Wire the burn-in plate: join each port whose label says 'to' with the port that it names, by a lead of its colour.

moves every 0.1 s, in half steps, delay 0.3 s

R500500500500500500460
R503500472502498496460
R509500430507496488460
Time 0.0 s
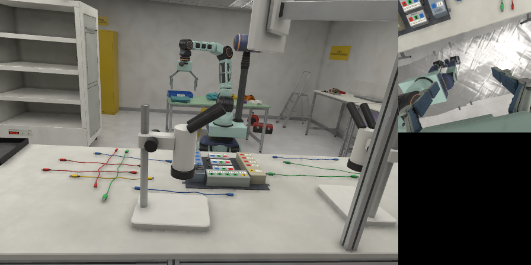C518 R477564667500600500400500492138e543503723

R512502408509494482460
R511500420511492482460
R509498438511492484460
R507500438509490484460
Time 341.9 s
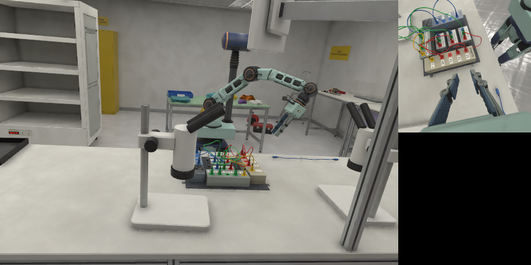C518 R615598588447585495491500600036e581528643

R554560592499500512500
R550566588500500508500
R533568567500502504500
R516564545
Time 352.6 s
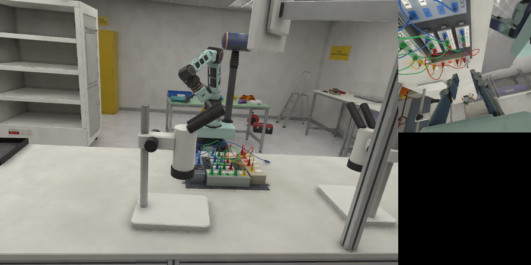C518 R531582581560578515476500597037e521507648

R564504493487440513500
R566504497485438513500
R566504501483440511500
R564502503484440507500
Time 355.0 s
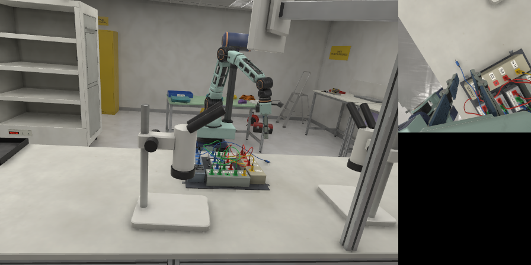C518 R601605592519598497487500401036e540503657

R514542511500496498500
R506514504
hold
hold
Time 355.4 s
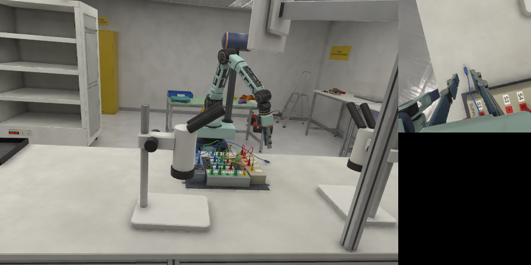C518 R608622598526597503510500401037e541506650

R496518498500500500497
R494536498
R492550496500498500500
R494554496500496498500
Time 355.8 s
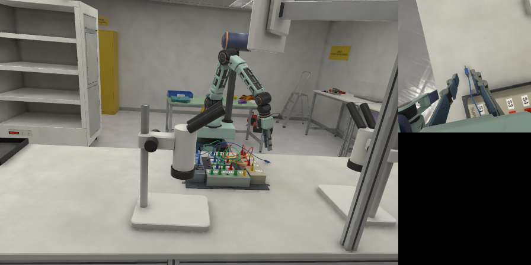C518 R608623599526596503511500401037e542507649

R494560498
R498558498500498500500
R504552500
R508542500
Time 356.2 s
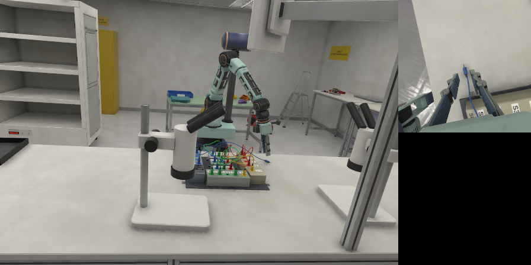C518 R607633598527596503513500401034e542510643

R506524500
R502510500
R502508502
hold
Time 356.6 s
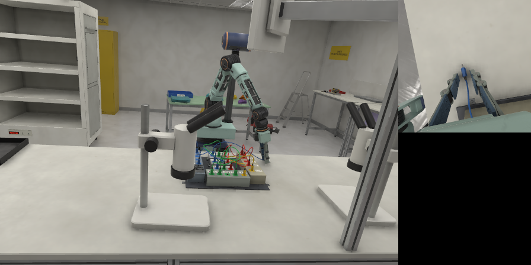C518 R608644598527596504514500401033e545515636

R502508502500500500490
R502508502500500500490
R502508500502500498490
R500508498502500498490
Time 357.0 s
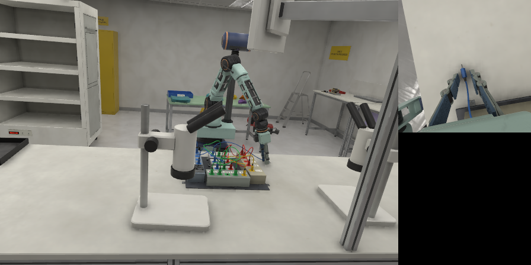C518 R608645598527596503513500401033e545515635

R500506498500500500490
R500506502500500502482
hold
hold
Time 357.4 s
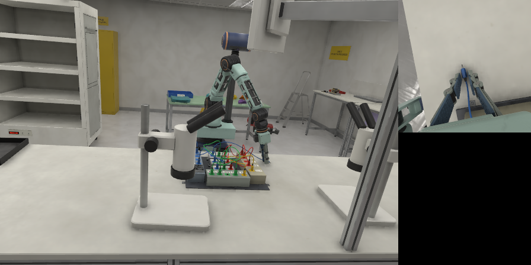C518 R608645597528596504513500401018e545515635

hold
hold
hold
hold
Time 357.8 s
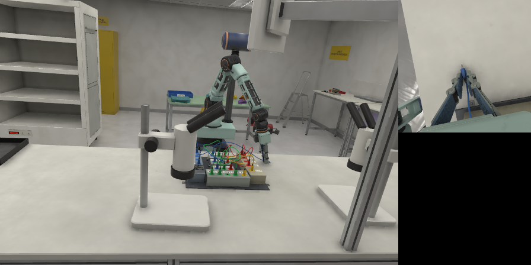C518 R608645597527596503513499401012e545515635

R492462500502502500500
R480418495502508502500
R472394491500520506500
R469392487499534512500
R471406487503546516500
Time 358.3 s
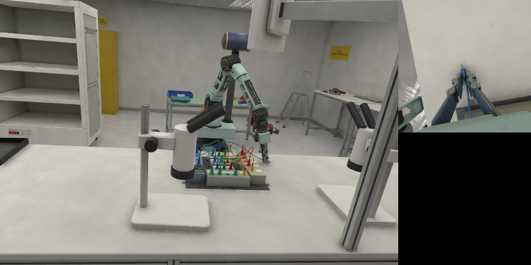C518 R608643597527596503513500401012e544514637

R472414489505554520500
R474424491505558520500
R474430491507562520500
R470436489511560520500
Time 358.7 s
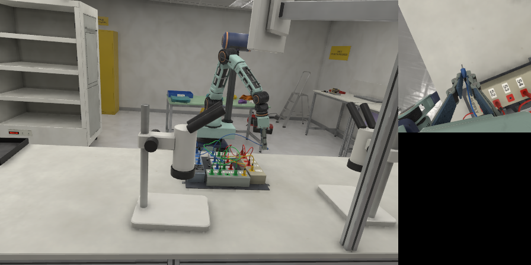C518 R601621595520598498489500401012e542505653

R465438486513560521500
R459444484515560519500
R455448484515560517500
R449454482517560513500
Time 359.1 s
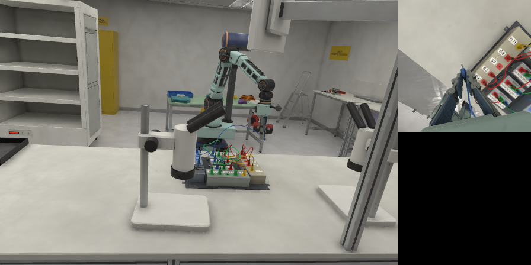C518 R595605593504600498447500415012e543504658

R445460482518558511500
R439468479520560509500
R435474477522560509500
R431480477522560505500
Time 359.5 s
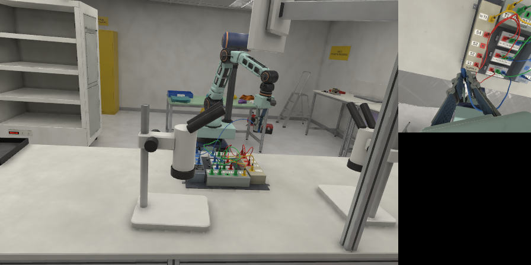C518 R585593589494599510415500447012e544505654

R429486479522558503500
R429490483520558499500
R427496483520560497500
R425500485520560495500
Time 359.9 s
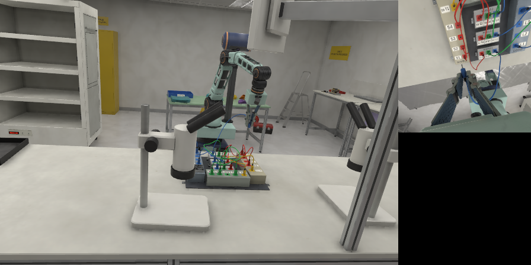C518 R571587585498596527400500491012e543509646

R425502485520558493500
R425502485518558491500
R425502485516560491500
R425504487517560489500
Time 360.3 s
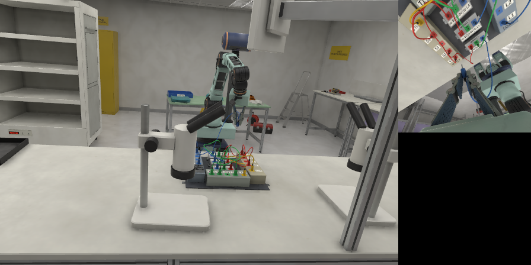C518 R555585581515591540406500535012e537512639

R425506487515560485500
R425510485511558484500
R421514481509560482500
R415522478509556480500e449518486
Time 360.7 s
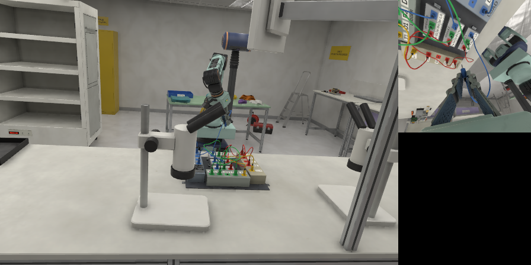C518 R539586578541583539431499573012e527514634

R407534474507550478500e441530475
R420560459505540478500e436550457
R440584445503528480500e438570443
R464606446503516484500
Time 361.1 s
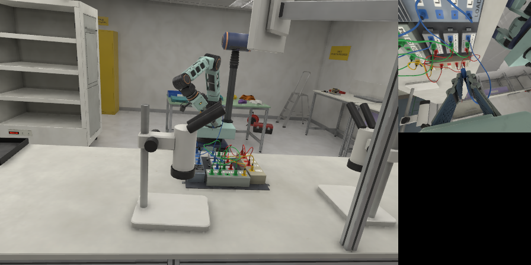C518 R522589574565572522469500595012e515517632

R480618459500506490500
R491608478498502496500
R498590492498500500500
R502550500
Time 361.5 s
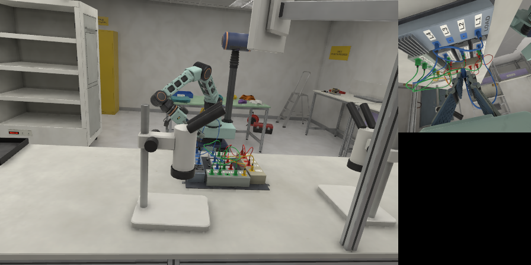C518 R508605563579560508491499600012e502531621

R502518500
hold
hold
hold
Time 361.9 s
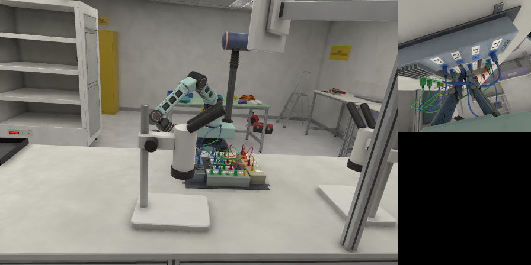C518 R507623560581558507492499600012e497542615

hold
hold
R500494498
R498488496
R498492496498498500500
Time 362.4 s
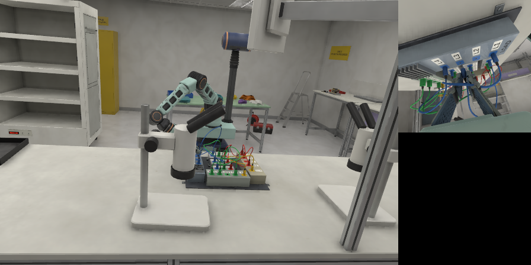C518 R507624560581559507491500600012e498542615

hold
R500500500500500500500
hold
hold
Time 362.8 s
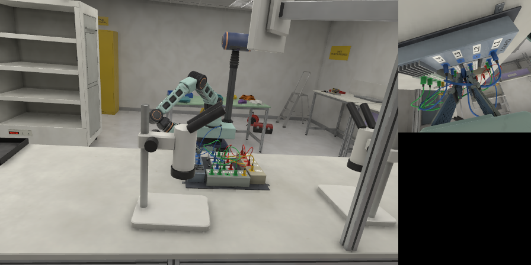C518 R506622559580559507491500600012e498542615

R500504500
R500510500
R500512502
R498512500500502500500
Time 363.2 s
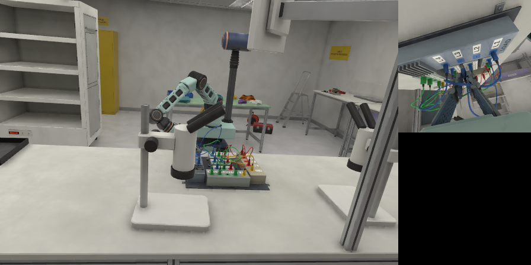C518 R506622560580559507491500600012e498542615

R498510500
R500510500
R502512500
R500512500
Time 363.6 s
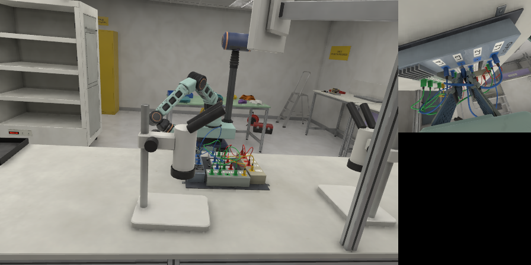C518 R506625560581559507492500600012e497543615

R498512502
R500514502
R500514502
R500516502
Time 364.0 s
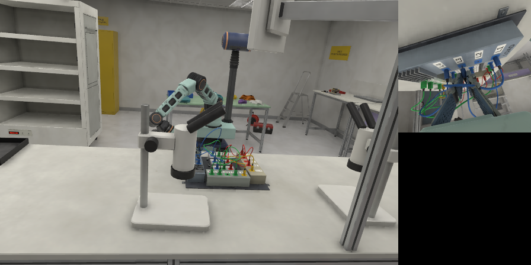C518 R506627559581559506492501600012e497543614

R500520502
R500522502
R500522502
R500524502
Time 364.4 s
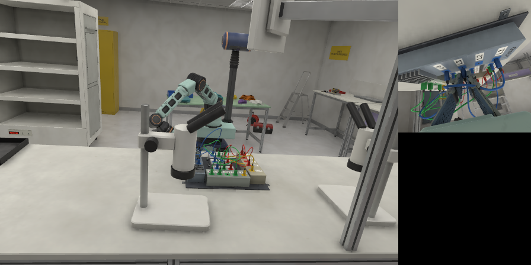C518 R506628559581558506492501600012e497544614

R500528502
R500532502
R500502498502500500500
R500502500502500504500
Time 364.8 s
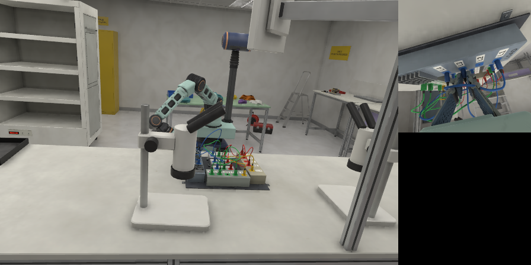C518 R506629559582558506492501600012e496545614

hold
hold
hold
hold
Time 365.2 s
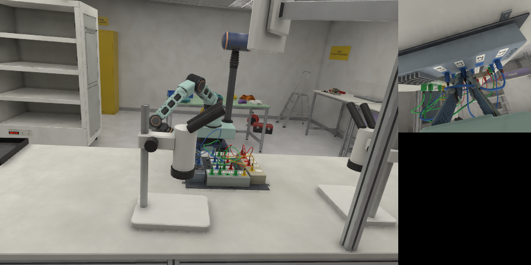C518 R506629559581558506492501600012e496545614

R500502502502500502512
hold
hold
hold
R500500500
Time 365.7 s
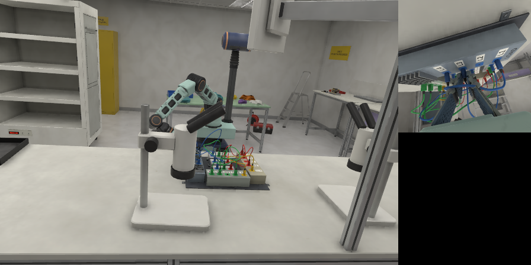C518 R506629559581558506492501600012e496545614

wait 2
R482472497500500510500
R466446497497500522500
R472436497496498540500
R488442497496498554500
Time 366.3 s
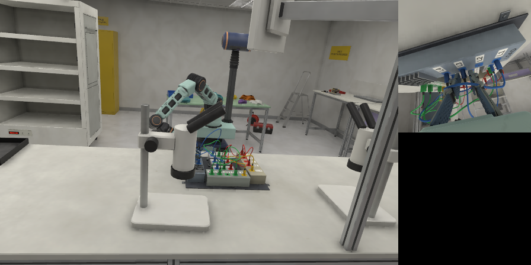C518 R506629560581559507492500600024e497545614

R498440496495500562500
R496436496495500564500
R492432492495498564500
R491420488495498564497
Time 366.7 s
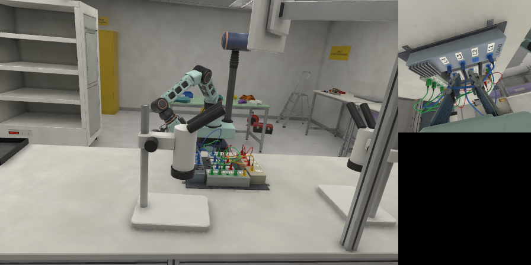C518 R502618560562578505491500600025e507531620

R489392483496496552500
R483362479502496536540
R494504500502500496500
hold
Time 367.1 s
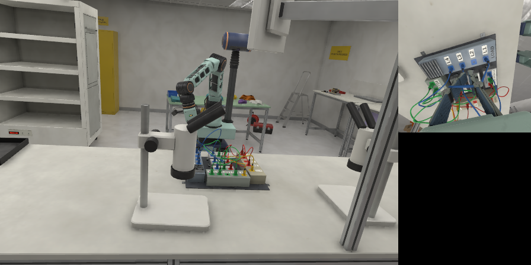C518 R504611562523597499494502600021e527514635

hold
R492484490
R490482490508498502487
R492482494
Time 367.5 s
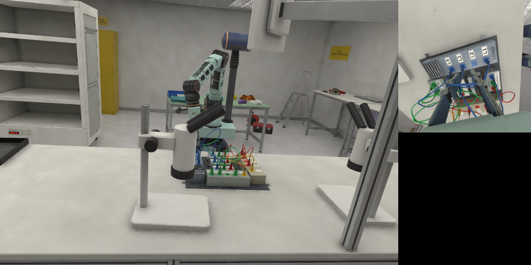C518 R505611564519598493495508600036e529510640

R494484496
hold
R496488496
R496490496504498502500
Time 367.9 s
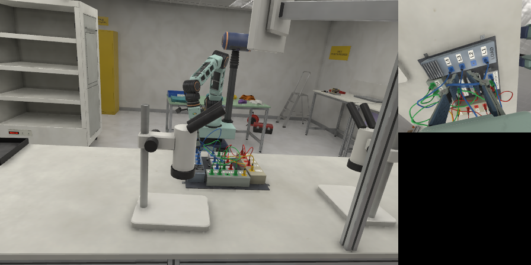C518 R505612563519598496494506600035e529511638

R496490496
R496490496
R498492496
R498494498
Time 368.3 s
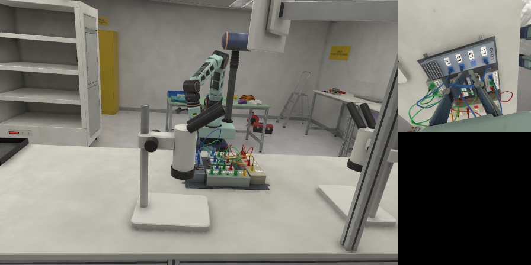C518 R505612564518598496494505600025e529511638

R498494498504498500497
R502502502
R510516506
R520522511
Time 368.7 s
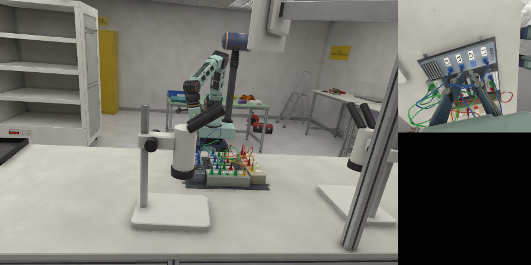C518 R505612564518598496494505600025e529511638

R526520509
R528514507
R524508505
R514504503500500500500
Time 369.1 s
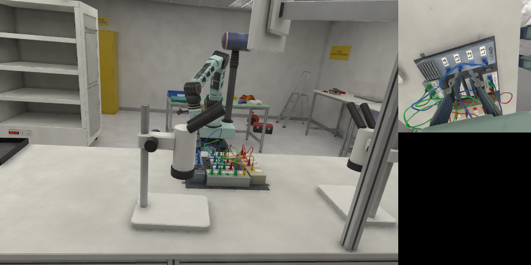C518 R507615565518598497493504600024e530512638

hold
hold
R500500500
hold
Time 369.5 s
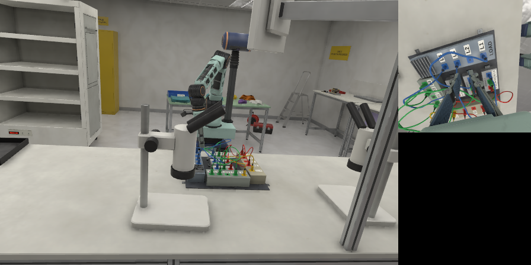C518 R512617566518598498493504600024e531511639

hold
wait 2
R500470500
R500438500
R500416500
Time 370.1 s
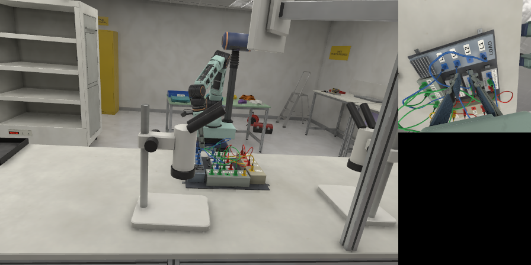C518 R512617566518598498493504600024e531511639

R502410498
R504408498
R502412502500500500540
R486416509500500500540
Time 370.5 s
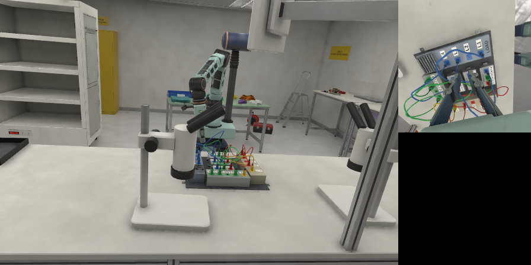C518 R512606566518598497494504600024e531509643

R465426519502500500540
R443446528502500498540
R428468535504500498537
R420480539
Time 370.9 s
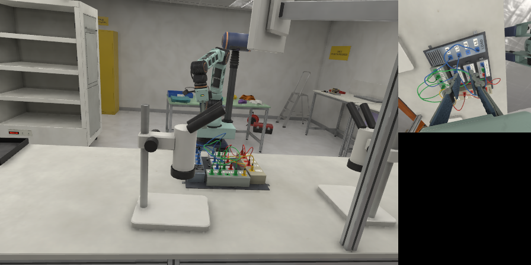C518 R511587567517598497493504600031e530506649

R418488541
R418494541504500500500
R418498541
R418500541
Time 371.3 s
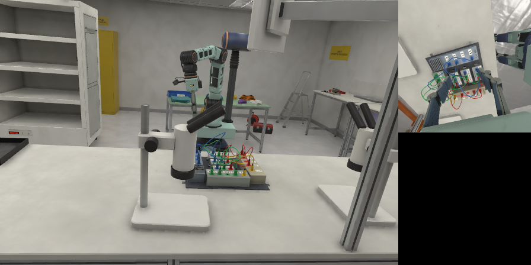C518 R497578574518598499494502600080e526505650

R420500541502498502500
R430500535
R449500526
R473500513
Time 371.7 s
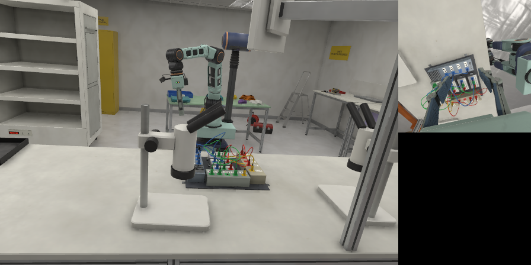C518 R479577583518598500494501600080e521506650

R492500504
hold
hold
R524514501500506496460
